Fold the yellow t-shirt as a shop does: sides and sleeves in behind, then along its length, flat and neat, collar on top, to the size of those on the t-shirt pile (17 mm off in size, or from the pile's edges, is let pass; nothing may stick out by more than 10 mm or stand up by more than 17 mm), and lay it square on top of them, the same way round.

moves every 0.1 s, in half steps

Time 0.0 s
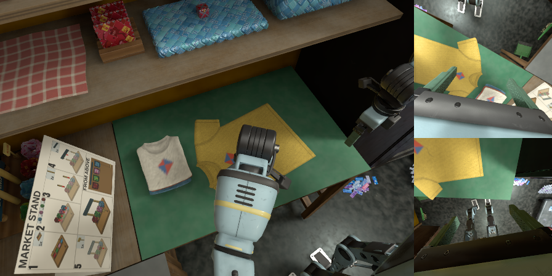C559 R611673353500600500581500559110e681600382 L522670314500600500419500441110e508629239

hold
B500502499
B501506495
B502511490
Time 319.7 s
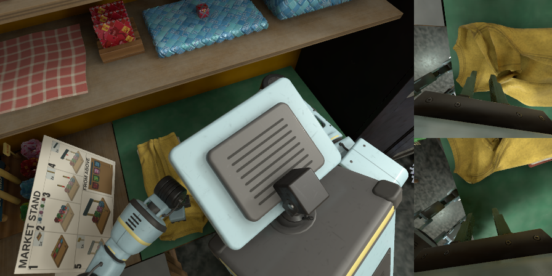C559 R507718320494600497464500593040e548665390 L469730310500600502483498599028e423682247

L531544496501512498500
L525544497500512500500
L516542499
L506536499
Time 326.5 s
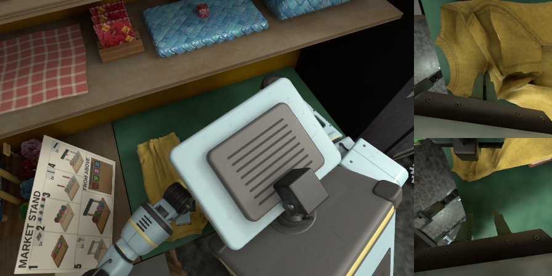C559 R507718320494600497464500593040e548665390 L471743311500600503489497599003e425689248

L486498492
L486500492
L486500495
L486502495
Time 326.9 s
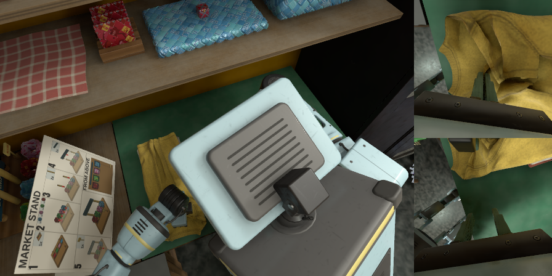C559 R507718320494600497464500593040e548665390 L468743310500600503489497599003e424688245

L489502494
L494502495
hold
hold
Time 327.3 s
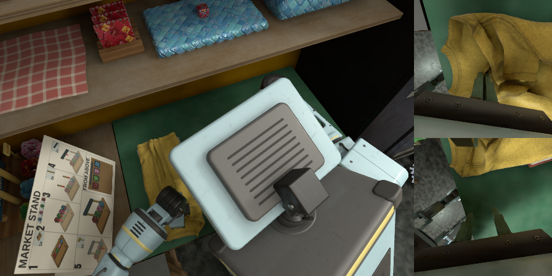C559 R507718320494600497464500593040e548665390 L467743309500600503489497599003e424688243

hold
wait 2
R494504495498500506496 L500500500500500497500
R487510487496500512500 L500500500499500494500
R476520479493500522496 L499498502502500491500
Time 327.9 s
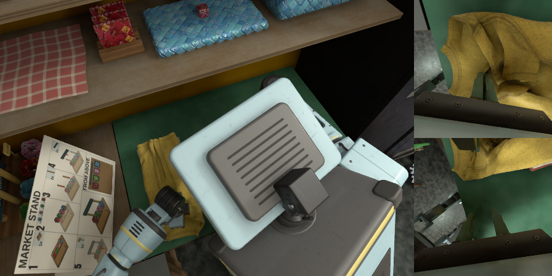C559 R505720318487599495464500593032e548666390 L467743309503600502489498599003e424688243

R465528473490500530500 L499498502503500487500
R459530468487500533496 L500498500502500484500
R456530466487500533500 L500500500501500486500
R456530466487500533496 L500500500503500487500e498496483
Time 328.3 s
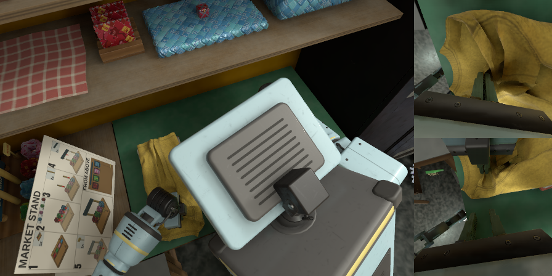C559 R496727311464592486464500593024e548675390 L467743309513599504489498599003e424689239

R456530466487500533500 L500498500503500487500
R453528463487500533496e497552490 L500498500501502488500
R448526462487500536500
R448526465488500531496 L500500500500500497500
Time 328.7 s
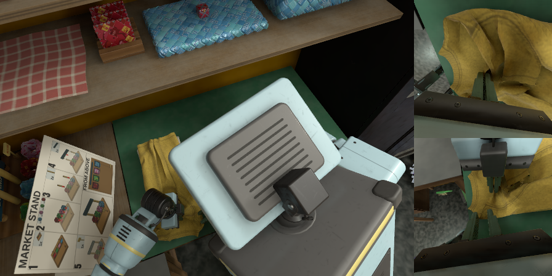C559 R485733303442579478464500593016e548687388 L467743309520598505490497599003e423689236

R453528469489500527500 L500500500
R458532475494500518496
R467538484498500509500
R479532491499500504497
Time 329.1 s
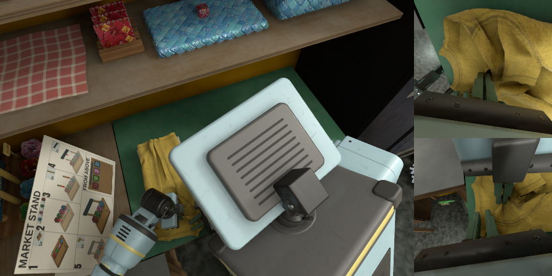C559 R477740298434571475464500593008e547698383 L467743309520598505490498599003e423689236

R488522496e498510493
R496512499500500500500
hold
hold
hold
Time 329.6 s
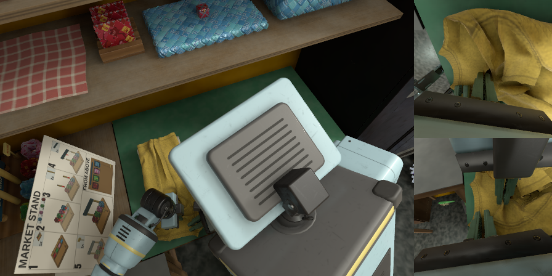C559 R476742298434571475464500593008e546700382 L467743309520598505490498599003e423689236

R500500500500500500503
R500500500500500500503
R500502500500500500497
R500504500
